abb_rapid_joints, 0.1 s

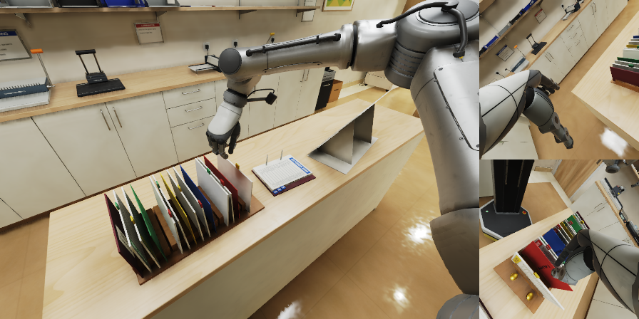R joints 107 53 -95 97 135 -64 -77, 620 -103 231, 22 -9 -97, -58 79 -21, 0, tips 17 40 134, 17 62 135, 6 47 80, -11 44 71. L joints 0 84 45 129 91 -99 35, 430 500 377, 0 0 -100, -100 -1 0, 104, tips 9 10 133, 25 -112 135, 6 -113 135, -11 -113 131. Torso joints 735. Base. Head -14 38. Camera 139 -19 586, 76 -19 -62, -24 -97 0
T_ROB_R: MoveAbsJ [106.5,53.1,-94.9,96.5,135.2,-63.8,-77.2], vmax, fine, tool0;
T_ROB_R: g_MoveTo 0.0;
T_ROB_R: Set_thumb [16.8,39.7,133.9];
T_ROB_R: Set_index [17.4,62.2,135.1];
T_ROB_R: Set_middle [6.5,47.1,80.0];
T_ROB_R: Set_ring [-10.6,43.6,71.1];
T_ROB_L: MoveAbsJ [-0.1,84.3,45.3,128.9,91.4,-99.2,35.4], vmax, fine, tool0;
T_ROB_L: g_MoveTo 103.7;
T_ROB_L: Set_thumb [8.8,10.0,133.1];
T_ROB_L: Set_index [24.9,-112.4,134.9];
T_ROB_L: Set_middle [6.5,-112.6,135.3];
T_ROB_L: Set_ring [-11.3,-113.2,131.3];
Set_torso [734.8];
Set_base [0.0,0.0,0.0];
Set_head [-13.9,37.9];

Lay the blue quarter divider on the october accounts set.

T_ROB_R: MoveAbsJ [105.5,48.0,-93.3,92.6,141.4,-60.2,-67.3], vmax, fine, tool0;
T_ROB_R: g_MoveTo 0.2;
T_ROB_R: Set_thumb [17.2,40.0,133.9];
T_ROB_R: Set_index [17.3,62.2,135.1];
T_ROB_R: Set_middle [6.4,46.6,79.5];
T_ROB_R: Set_ring [-10.6,43.6,71.2];
Set_base [0.1,0.0,0.0];
